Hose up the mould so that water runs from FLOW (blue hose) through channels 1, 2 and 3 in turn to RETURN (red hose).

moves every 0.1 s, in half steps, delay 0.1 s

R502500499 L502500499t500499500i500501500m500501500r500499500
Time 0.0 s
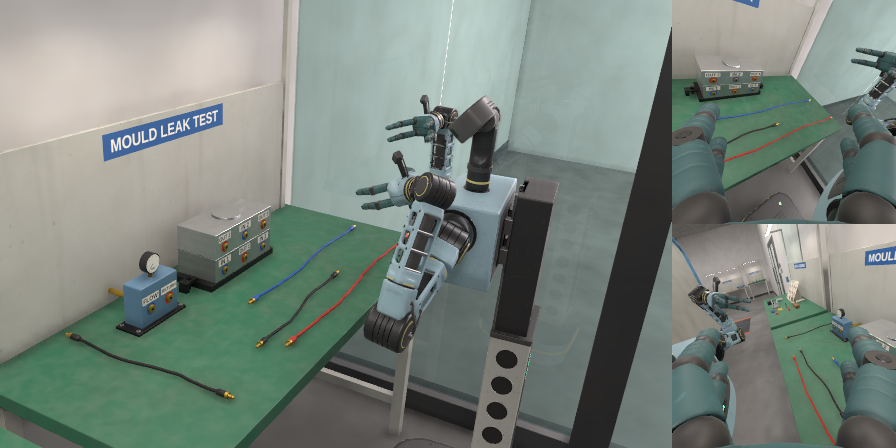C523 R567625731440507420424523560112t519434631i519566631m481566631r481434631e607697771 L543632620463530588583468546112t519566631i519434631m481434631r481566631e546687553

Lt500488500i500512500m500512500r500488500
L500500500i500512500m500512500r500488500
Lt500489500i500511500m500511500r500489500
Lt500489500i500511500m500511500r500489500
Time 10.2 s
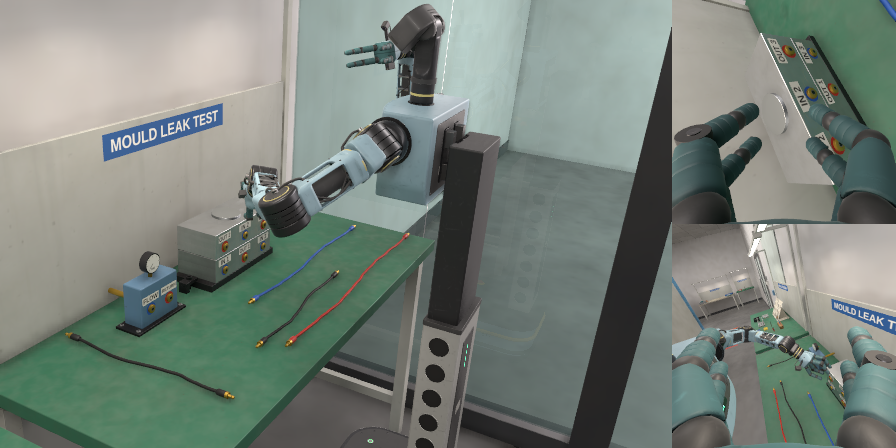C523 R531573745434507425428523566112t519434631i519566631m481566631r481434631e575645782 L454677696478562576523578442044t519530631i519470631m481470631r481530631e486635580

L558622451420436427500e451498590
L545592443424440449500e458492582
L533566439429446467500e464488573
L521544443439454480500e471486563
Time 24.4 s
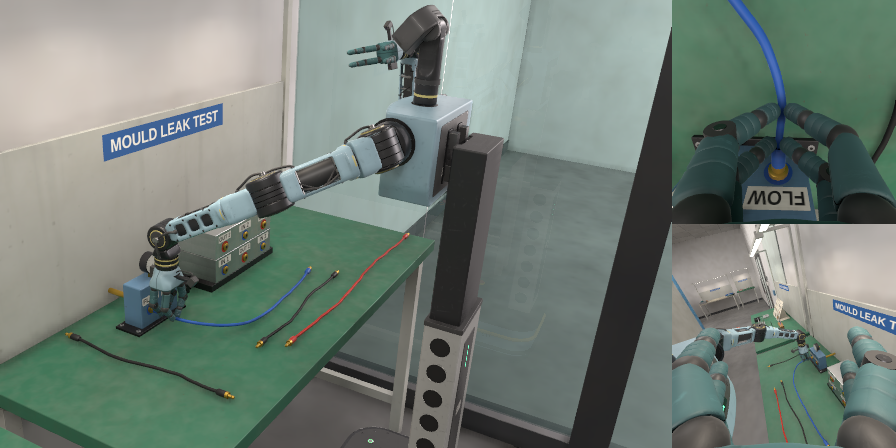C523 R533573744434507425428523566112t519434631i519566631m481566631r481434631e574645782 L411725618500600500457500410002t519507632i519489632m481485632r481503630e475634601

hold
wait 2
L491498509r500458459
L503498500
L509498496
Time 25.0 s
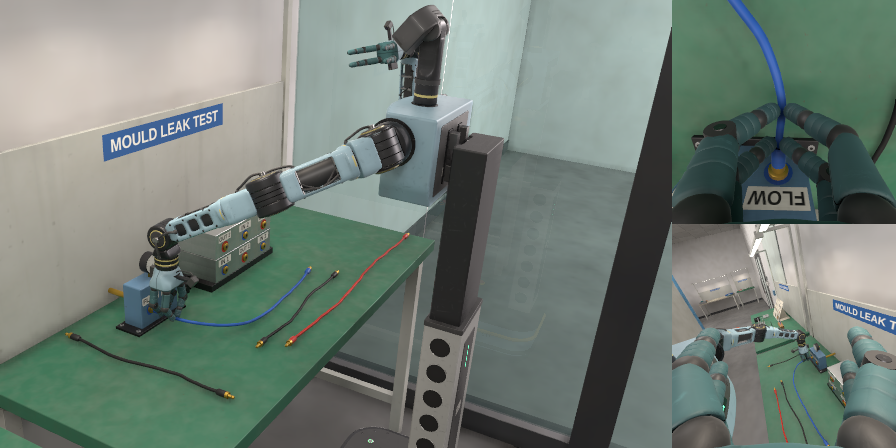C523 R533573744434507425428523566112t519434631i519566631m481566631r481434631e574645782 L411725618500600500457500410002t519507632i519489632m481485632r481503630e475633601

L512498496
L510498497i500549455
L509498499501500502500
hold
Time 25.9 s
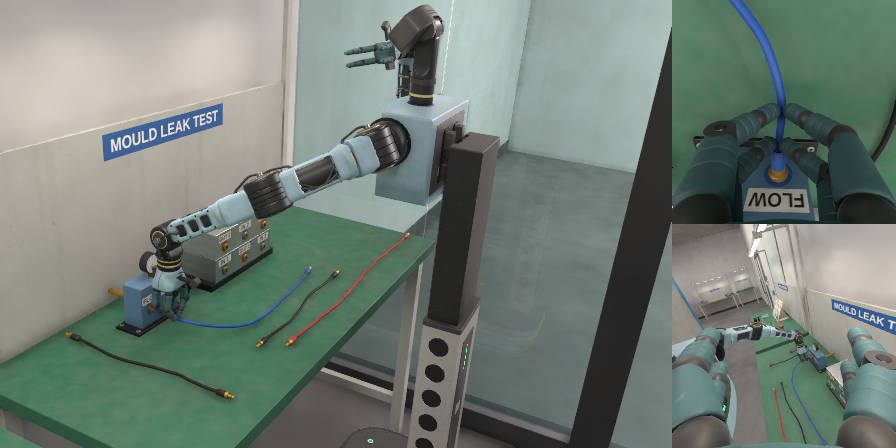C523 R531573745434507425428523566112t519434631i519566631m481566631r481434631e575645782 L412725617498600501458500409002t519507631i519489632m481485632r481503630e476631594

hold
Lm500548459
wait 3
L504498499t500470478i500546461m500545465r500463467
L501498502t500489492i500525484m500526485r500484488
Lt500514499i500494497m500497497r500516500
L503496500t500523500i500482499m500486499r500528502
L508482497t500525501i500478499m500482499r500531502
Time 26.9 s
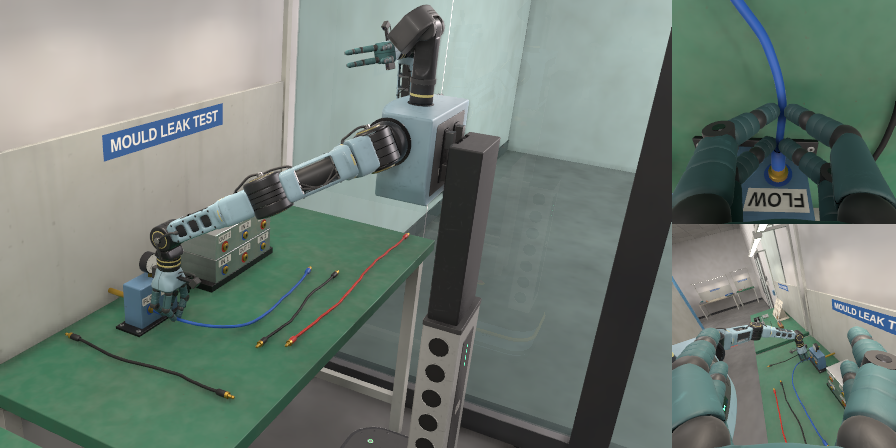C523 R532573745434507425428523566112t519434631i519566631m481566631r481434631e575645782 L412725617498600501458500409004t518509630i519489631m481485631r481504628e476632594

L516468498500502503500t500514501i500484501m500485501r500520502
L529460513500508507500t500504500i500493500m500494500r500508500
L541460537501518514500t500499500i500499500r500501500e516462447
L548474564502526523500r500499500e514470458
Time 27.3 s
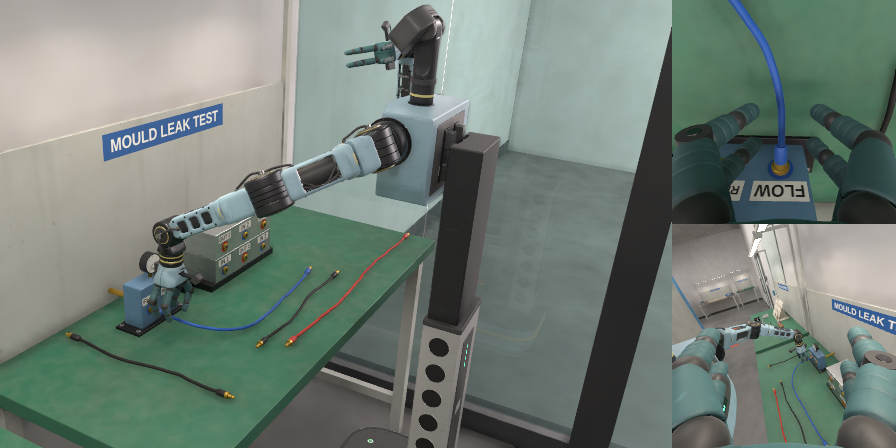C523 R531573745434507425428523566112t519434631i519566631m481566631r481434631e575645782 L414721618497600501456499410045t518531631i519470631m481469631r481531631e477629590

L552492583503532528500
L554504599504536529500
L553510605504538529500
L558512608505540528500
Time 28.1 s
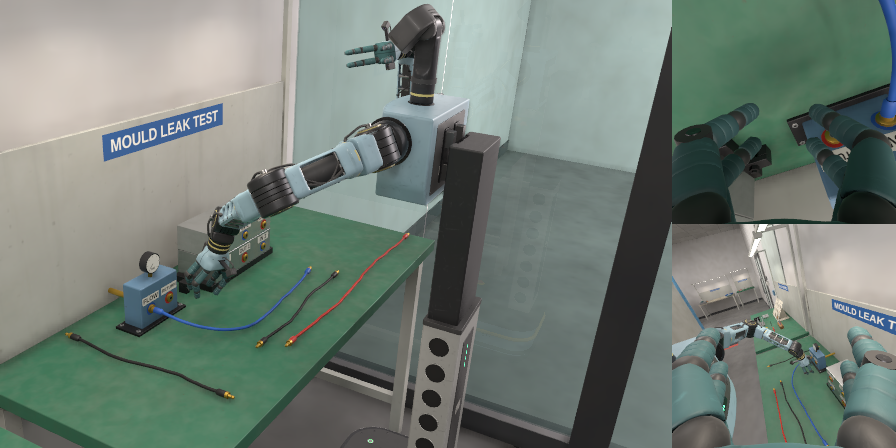C523 R532573745434507425428523566112t519434631i519566631m481566631r481434631e575645782 L430721648469595510427484433044t518530631i519470631m481469631r481530631e479627586

L587508603499544508500e484520546
L590506600496544505500e483518552
L593506598496542501500
L595506597493542497500
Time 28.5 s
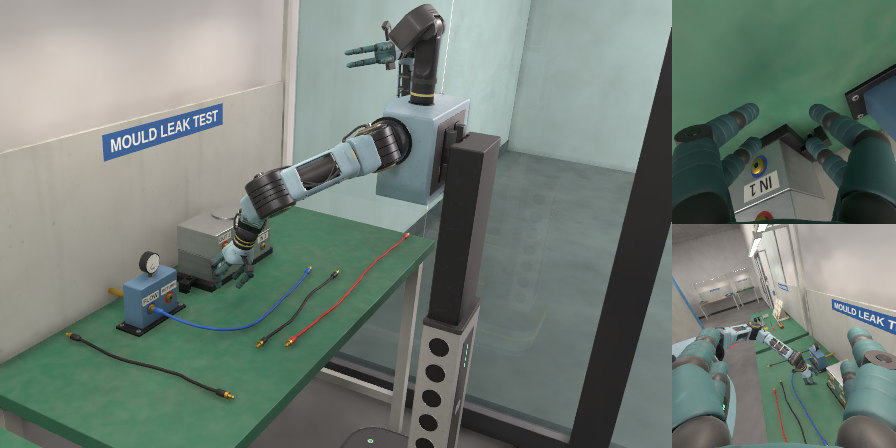C523 R532573745434507425428523566112t519434631i519566631m481566631r481434631e575645782 L444722665467593517414478454044t518530631i519470631m481469631r481530631e477631592

L598506595491542494500
L600504591489542491500
L603504588486542491500
L605502584483542487500
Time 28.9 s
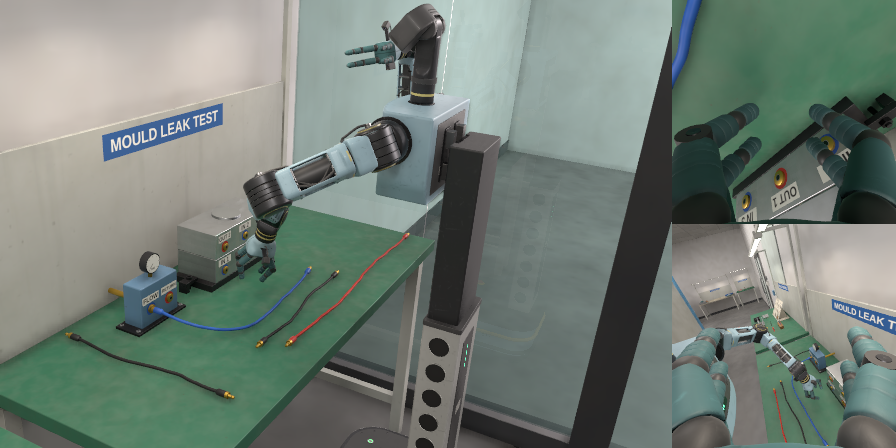C523 R532573745434507425428523566112t519434631i519566631m481566631r481434631e575645782 L460724682474594520405479476044t518530631i519470631m481469631r481530631e475635604

L607502583481540484500
L609502579477538482500
L608502575476538480500e509510615
L601500568476534480500
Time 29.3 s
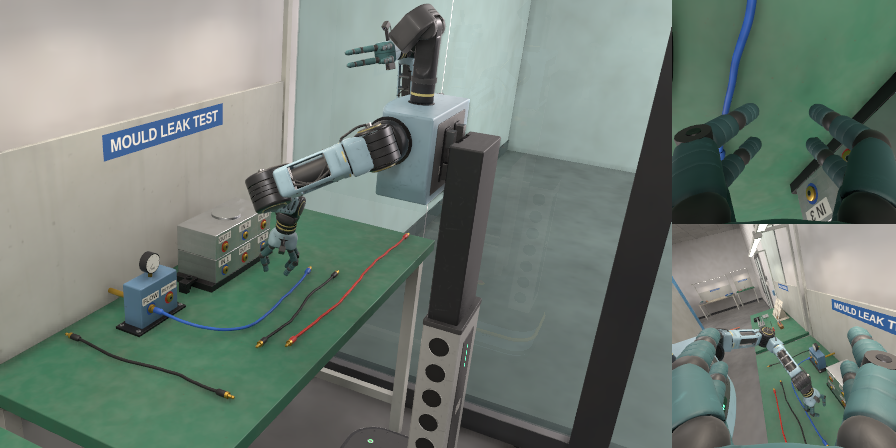C523 R532573745434507425428523566112t519434631i519566631m481566631r481434631e575645782 L477724696485598514401485501044t518530631i519470631m481469631r481530631e474638619

L591500560479532481500
L571500547484524485500
L553500533487518489500
L532498517
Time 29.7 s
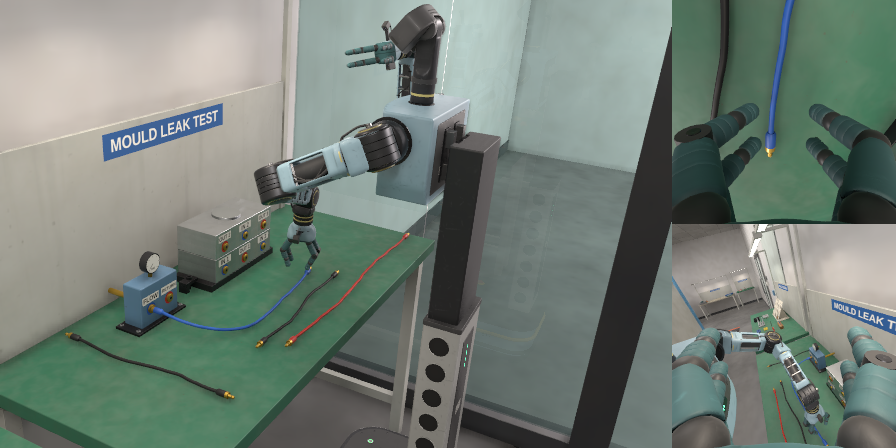C523 R532573746434507425428523566112t519434631i519566631m481566631r481434631e575645782 L492725706497600503402497520044t518530631i519470631m481469631r481530631e477639636

hold
hold
hold
hold
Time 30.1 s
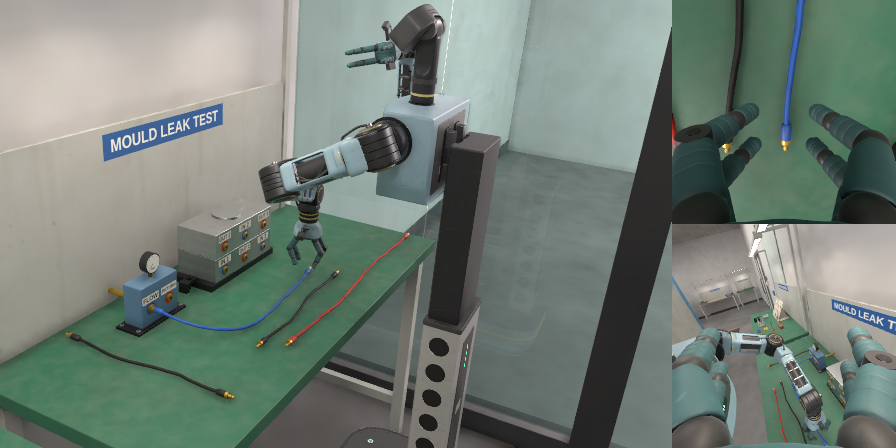C523 R532573746434507425428523566112t519434631i519566631m481566631r481434631e575645782 L496725709500600500403500524044t518530631i519470631m481469631r481530631e478640640

hold
hold
L500500497
L499500496
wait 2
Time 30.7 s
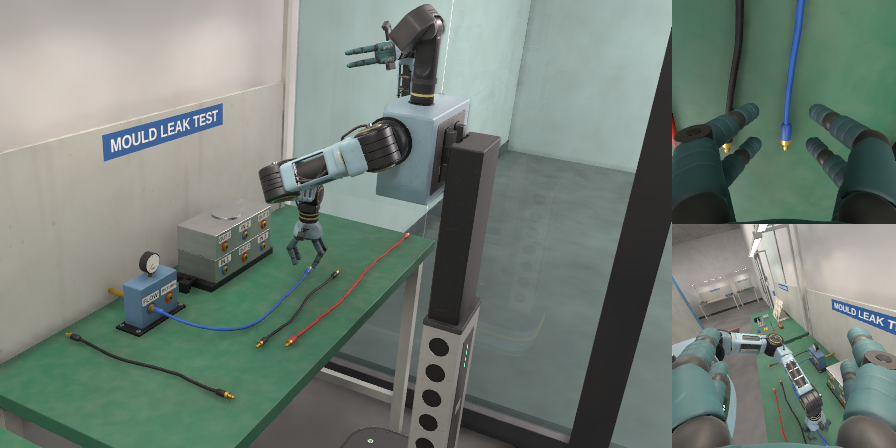C523 R532573746434507425428523566112t519434631i519566631m481566631r481434631e575645782 L496725709500600500403500524044t518530631i519470631m481469631r481530631e478640640

hold
L498512497500502500500t500495500i500505500m500505500r500496500
L495526494500504500500m500509500
L494542492500506500500t500495500i500505500m500504500r500495500
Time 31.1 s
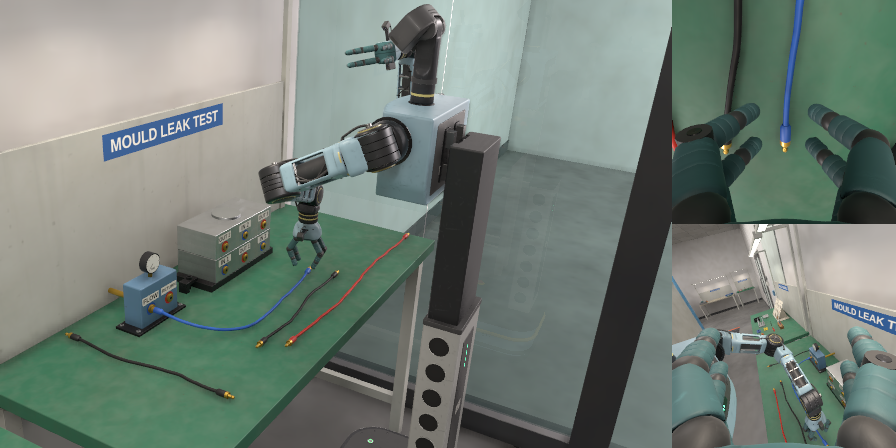C523 R532573746434507425428523566112t519434631i519566631m481566631r481434631e575645782 L496726708500600500403500525040t518528631i519472631m481471631r481529631e478640640

L494552492500506500500t500495500i500505500m500504500r500496500
L496550495t500496500i500505500m500504500r500496500
L499542496t500497500r500496500
L499530498t500496499i500506499m500506499r500494499
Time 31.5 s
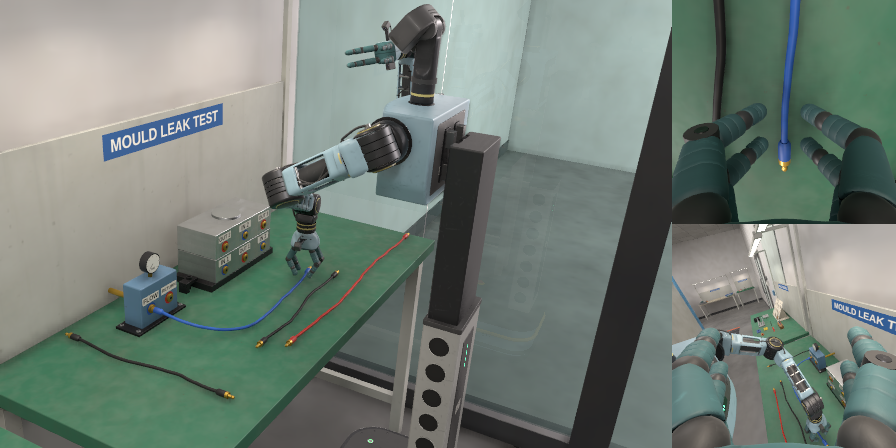C523 R532573746434507425428523566112t519434631i519566631m481566631r481434631e575645782 L495734708500600499404500527029t518522631i519477631m481477631r481524631e481643641

L500522497t500488496i500518494m500517494r500482494
Lt500497499i500505499m500505499r500496499
Lt500504501i500496501m500496501r500503501
Lm500491503r500508503
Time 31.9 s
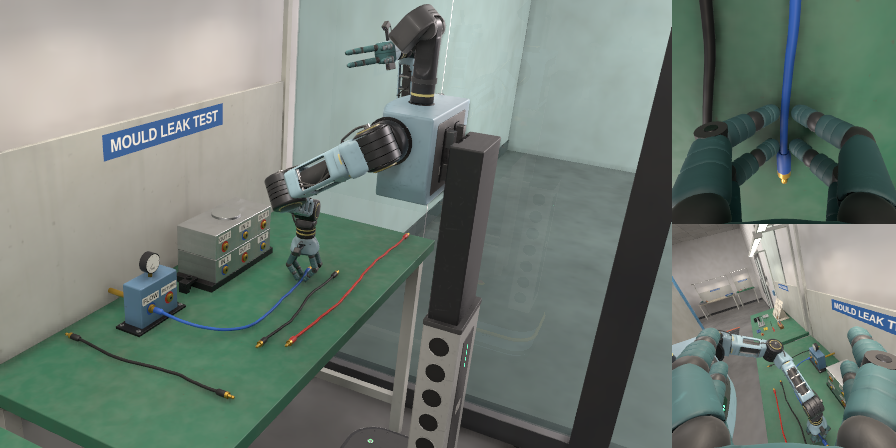C523 R532573746434507425428523566112t519434631i519566631m481566631r481434631e575645782 L494737708500600499404500528012t518515629i519488629m481487628r481514628e482645642

Li500493502
Lt500503501i500495501
Li500496501m500497501r500503501
Lt500496501i500503501m500503501r500497501
L500502497
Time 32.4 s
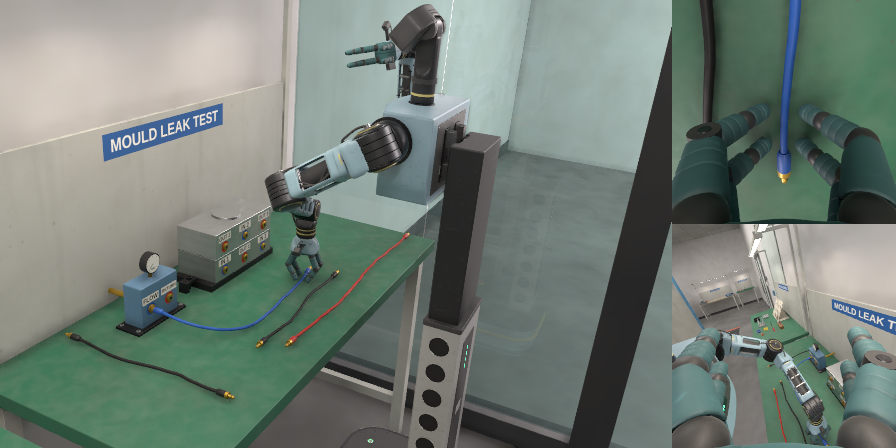C523 R532573746434507425428523566112t519434631i519566631m481566631r481434631e575645782 L495737708500600500404500528025t518521631i519480631m481480631r481520631e482645642

Lt500495500i500505500m500504500r500496500
Lt500494500i500506500m500505500r500495500
Lt500494500i500506500m500505500r500495500
Lt500495500i500505500m500505500r500495500
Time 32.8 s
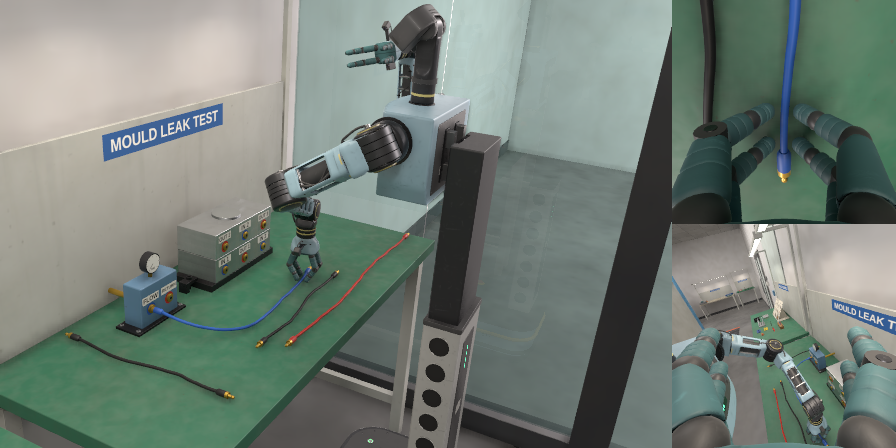C523 R532573746434507425428523566112t519434631i519566631m481566631r481434631e575645782 L495737708500600500404500528014t518515631i519485631m481484631r481515631e482645642

Lt500494500i500505500m500505500r500495500
Lt500494500i500505500m500505500r500495500
Lt500495500i500505500m500505500r500495500
Lt500494500i500506500m500506500r500494500
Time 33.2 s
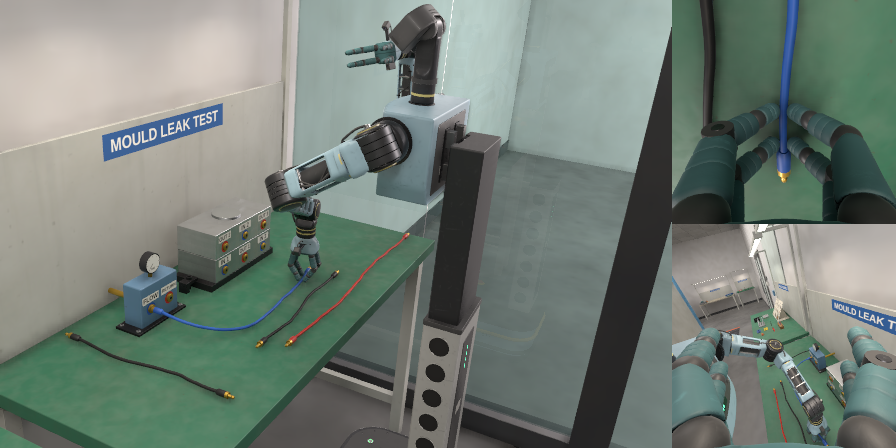C523 R532573746434507425428523566112t519434631i519566631m481566631r481434631e575645782 L494737708500600500404500528005t518510632i519489632m481488631r481511631e482645642

Lt500493499i500507499m500507499r500493499
L500506497502500499500t500496499i500508499m500508499r500492499
Lt500490495i500513494m500513494r500487494
Lt500476487i500533480m500532480r500468480
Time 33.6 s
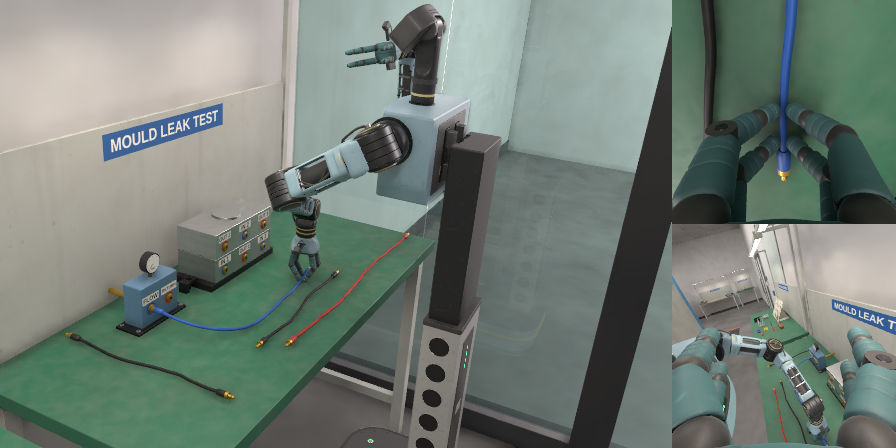C523 R532573745434507425428523566112t519434631i519566631m481566631r481434631e575645782 L494737708500600500404500528004t519509633i519489633m481489633r481510633e482645642

Lt500466476i500545462m500545462r500455462
Lt500463471i500549454m500549454r500452454
L502496496t500463472m500549455
L502480496
L496462491500494500500
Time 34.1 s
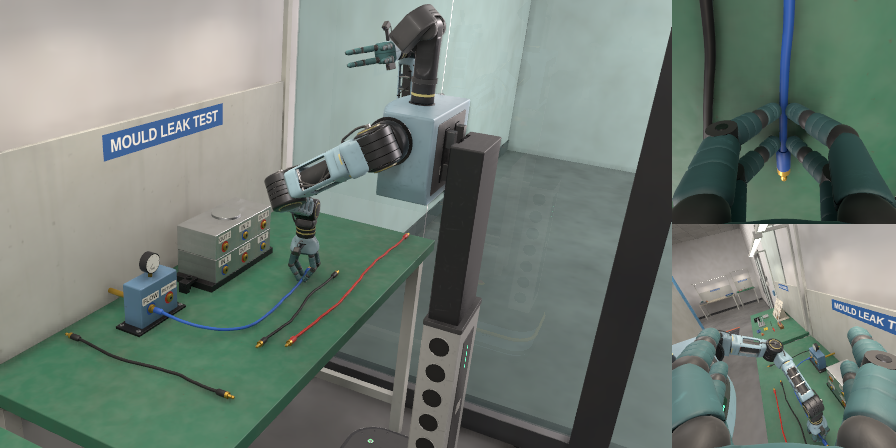C523 R532573746434507425428523566112t519434631i519566631m481566631r481434631e575645782 L494737708500600500404500528003t519509633i519490632m481489633r481510633e482645641

L487450482500482500500
L479454471500468500500
L470466462500458500500
L465478459500454500500e481484460
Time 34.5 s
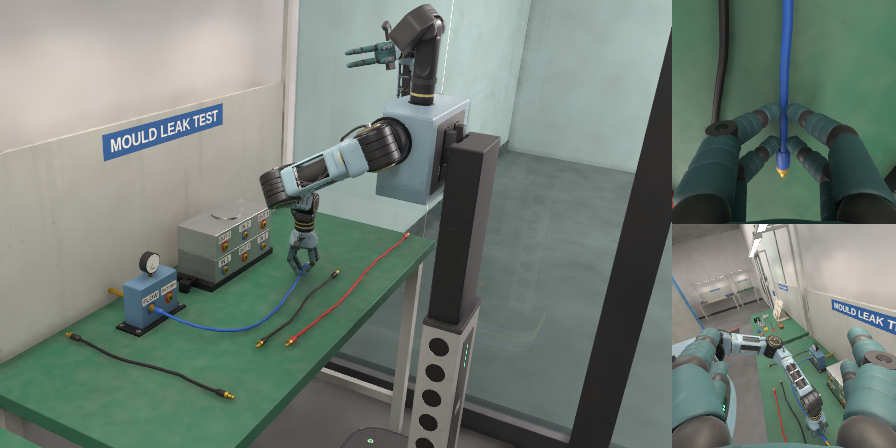C523 R532573746434507425428523566112t519434631i519566631m481566631r481434631e575645782 L493730706500600500402500520003t519509633i519490632m481489633r481510633e479642638

L464486457500452500500
L464490457500450500500
L464492460500450500500
L462492458499448498500
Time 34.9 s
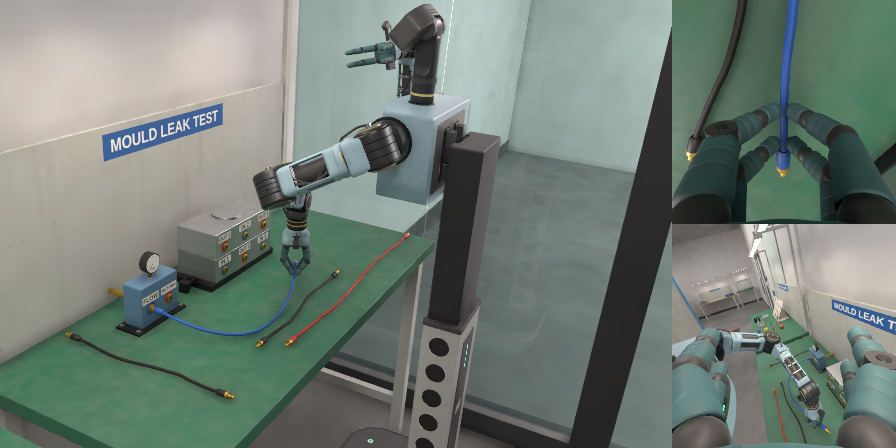C523 R532573746434507425428523566112t519434631i519566631m481566631r481434631e575645782 L487727699500600500400500493003t518509633i519490632m481489633r481510633e476640630

L462494458499450498500
L462496458500450500500
L464498460500450500500
L463496463500448500500
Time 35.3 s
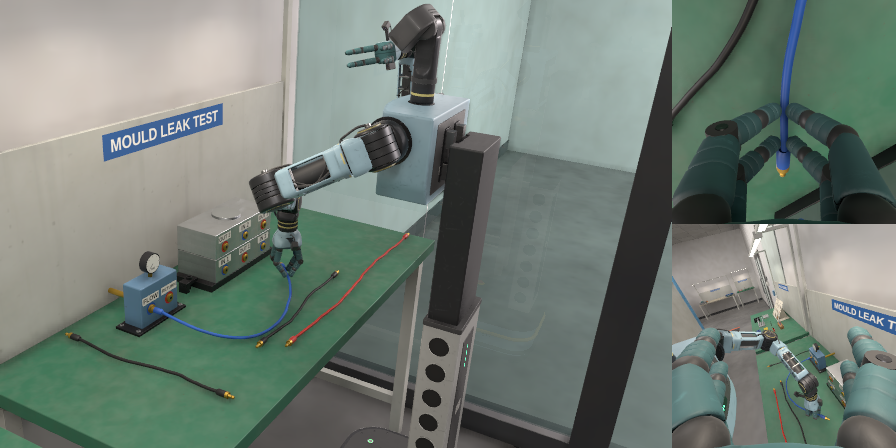C523 R532573746434507425428523566112t519434631i519566631m481566631r481434631e575645782 L481726693500600500406500465003t518509633i519490632m481489633r481510633e475640623

L463496463500448500500
L462496461498450501500
L462496461498450501500
L461494464500450500500
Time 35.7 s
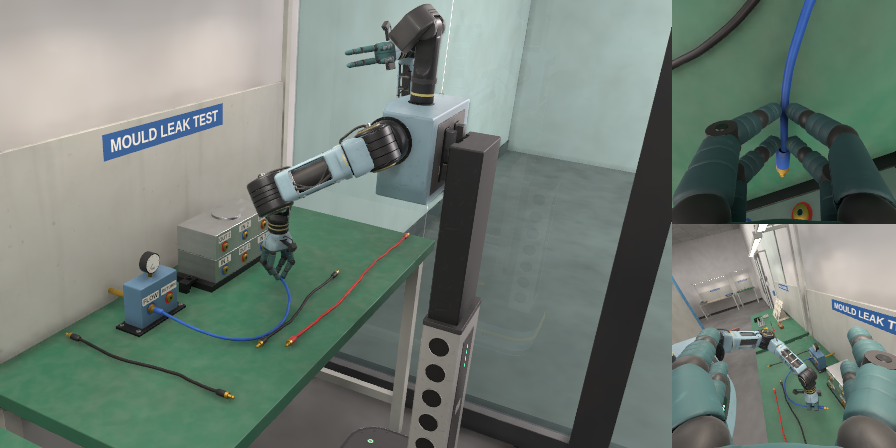C523 R532573746434507425428523566112t519434631i519566631m481566631r481434631e575645782 L474726687500600500421500439003t518509633i519490632m481489633r481510633e475640617

L461494464500450500500
L460494465500452500500i500548455
L457496472500454500500e497492482
L456500480500464500500
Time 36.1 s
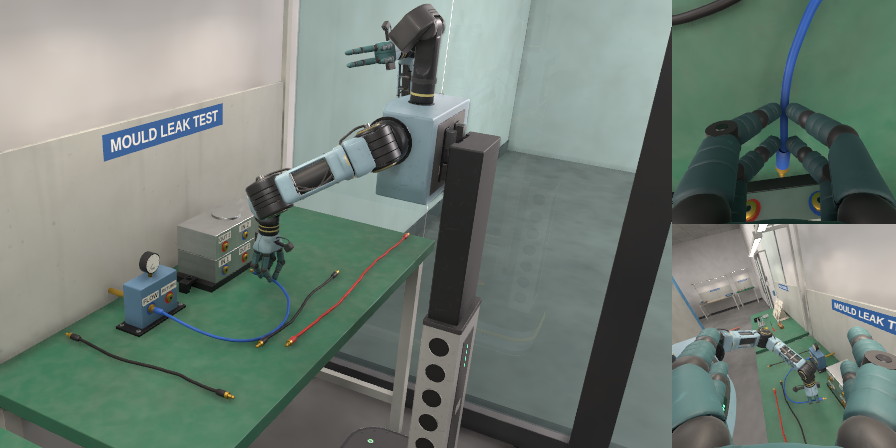C523 R532573745434507425428523566112t519434631i519566631m481566631r481434631e575645782 L468725681500600500441500419003t518509633i519490632m481489633r481510633e475639611

L459504495501476502500
L467506502
hold
L493502500500498500500
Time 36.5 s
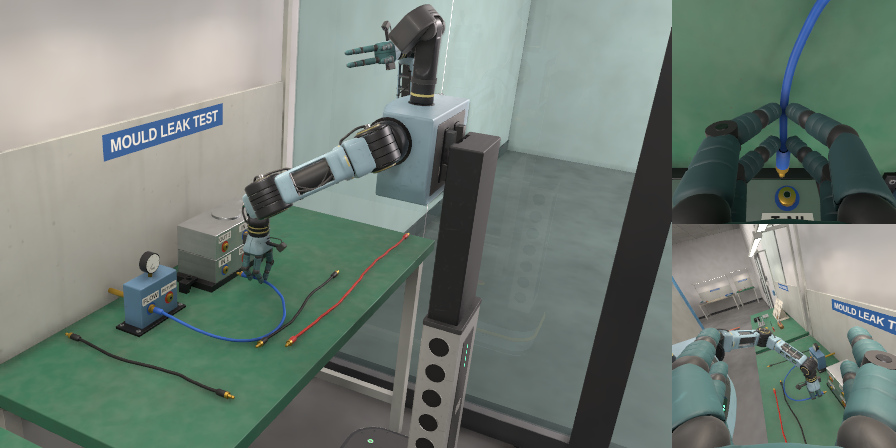C523 R532573745434507425428523566112t519434631i519566631m481566631r481434631e575645782 L461726679500600500455500411003t518509633i519490632m481489633r481510633e475639611

L499500498
hold
hold
L497500502501498504500
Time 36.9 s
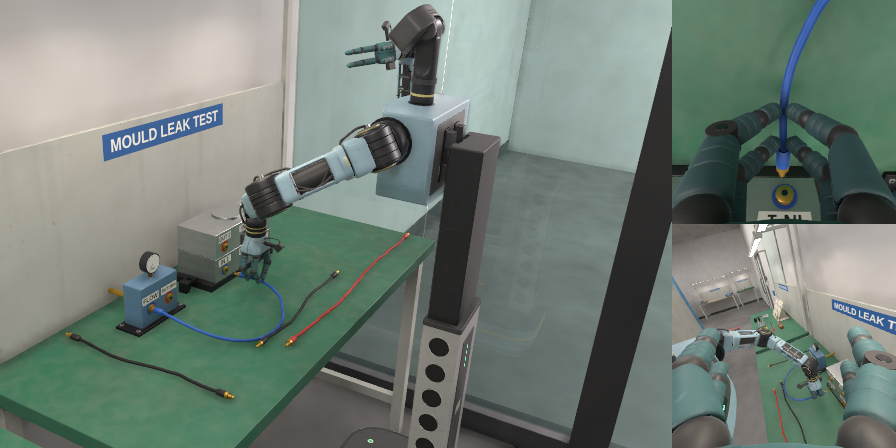C523 R532573745434507425428523566112t519434631i519566631m481566631r481434631e575645782 L460726680500600500456500410003t518509633i519490632m481489633r481510633e475639612

L491500504503496508500
L486500505505496511500
L485500506505496511500
L485500506505496511500
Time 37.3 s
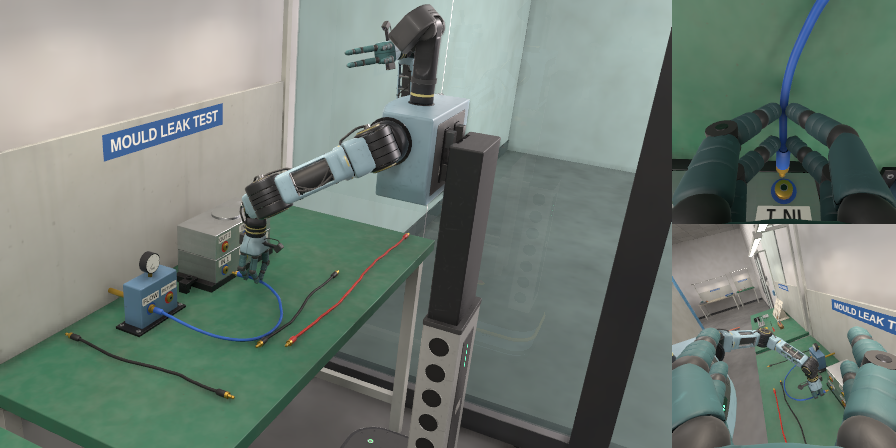C523 R532573746434507425428523566112t519434631i519566631m481566631r481434631e575645782 L458726681496600502457500410003t518509633i519490632m481489633r481510633e475639612

L483500507504496509500
L483500507
L483498507502498503500
L485498506
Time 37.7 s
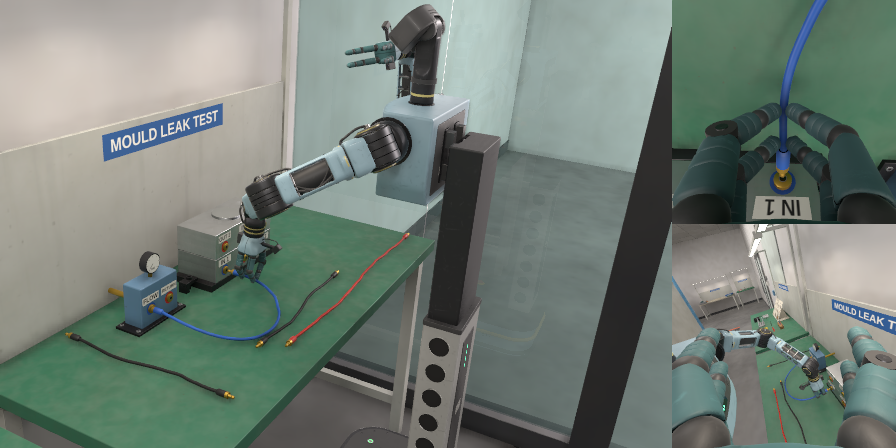C523 R532573745434507425428523566112t519434631i519566631m481566631r481434631e575645782 L455727682492600504459500409003t518509633i519490632m481489633r481510633e475639612

L482498506
L480498507
L479498508
L475498510
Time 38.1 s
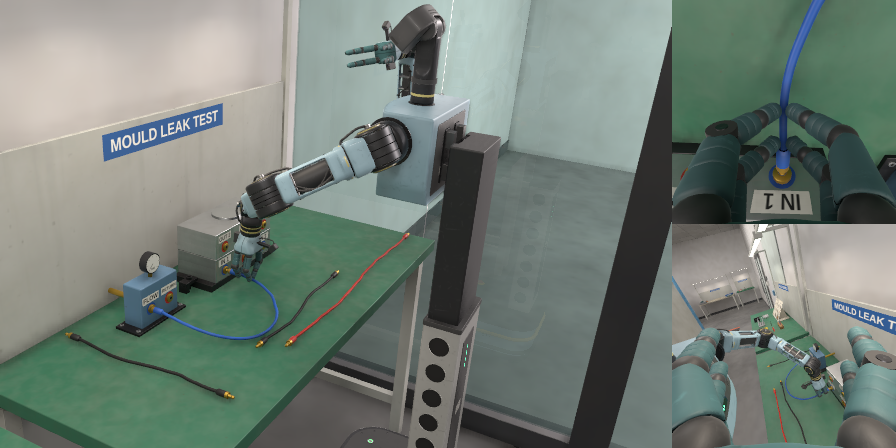C523 R532573745434507425428523566112t519434631i519566631m481566631r481434631e575645782 L452726683492600504459500409003t518509633i519490632m481489633r481510633e475639614

L474500512
L471498511
L468498513
hold
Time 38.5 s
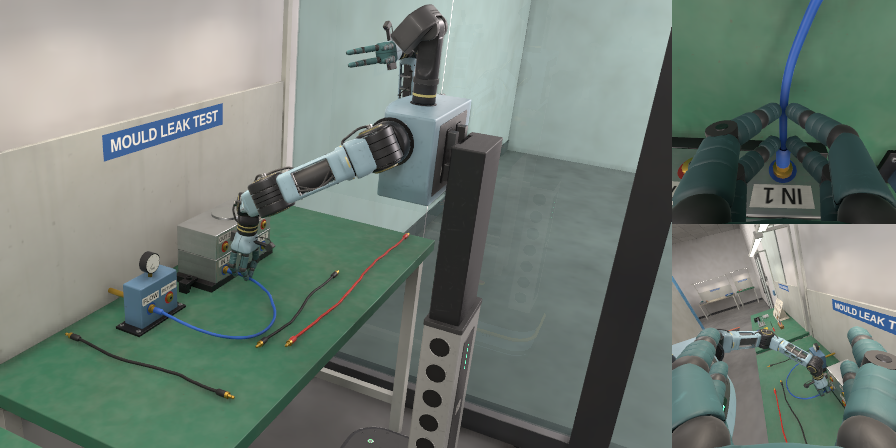C523 R533573745434507425428523566112t519434631i519566631m481566631r481434631e575645782 L450727684492600503459500409003t518509633i519490632m481489633r481510633e475640616

hold
L477498509
hold
hold
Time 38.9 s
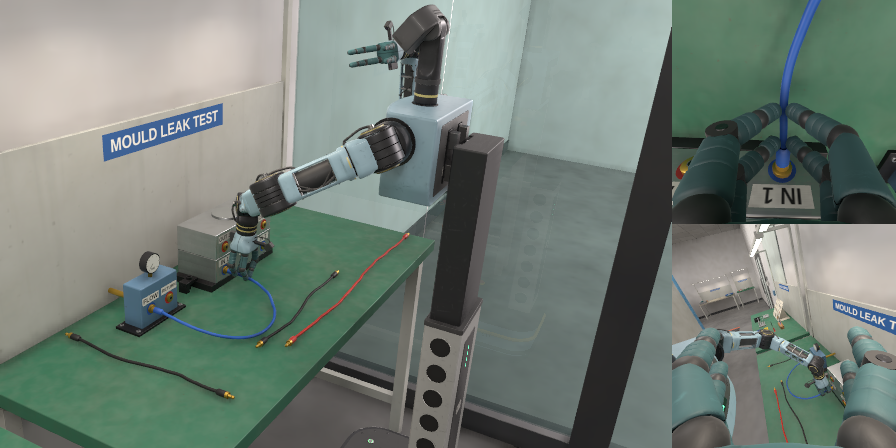C523 R533573745434507425428523566112t519434631i519566631m481566631r481434631e575645782 L450727684492600503459500409003t518509633i519490632m481489633r481510632e475640617

L491498504
L502498499
L508498497
L511498495
